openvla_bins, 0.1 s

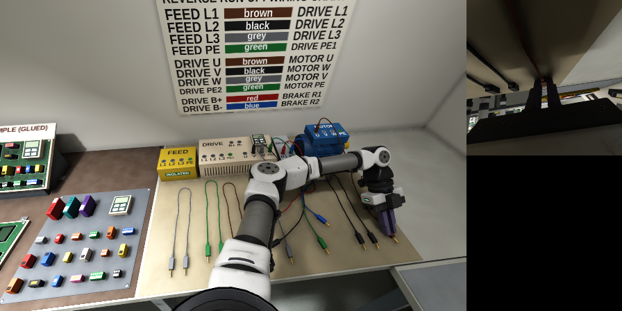R 470 223 625, 21 98 1, 95 -21 23, 11. Base. Head -6 43. Camera 608, 0 -73 -69

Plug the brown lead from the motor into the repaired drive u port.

125 118 122 137 129 129 1 128 128 128 128 128
